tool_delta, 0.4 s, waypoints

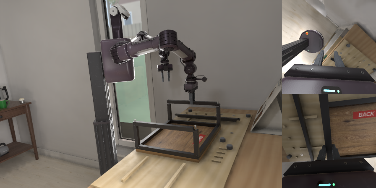R 287 387 1449, 0 100 0, -51 0 -86, 20. L 166 295 1826, -1 100 0, 100 1 1, 34. Base. Camera 564, -2 21 98, 100 9 0

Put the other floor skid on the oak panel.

R499499500499500500480 L501500500500500500500 B500500500
